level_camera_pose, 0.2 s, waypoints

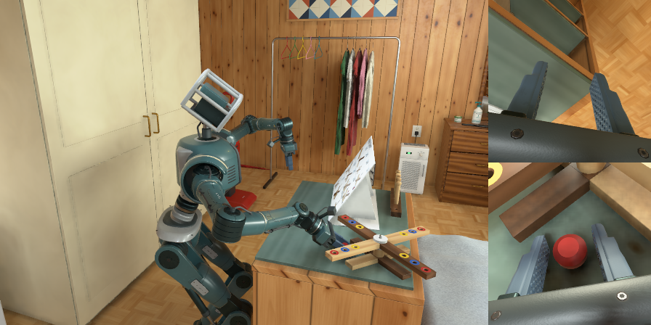R 343 675 1125, 81 58 -8, -9 -1 -100, 44. L 215 585 1728, 14 99 4, -12 -2 99, 44. Base. Camera 1544, 0 31 95, 100 1 0
R586669531581558492491499400044 L554646682514599504488498599044 B500500500

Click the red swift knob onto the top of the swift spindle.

R586669531581558492491499400006
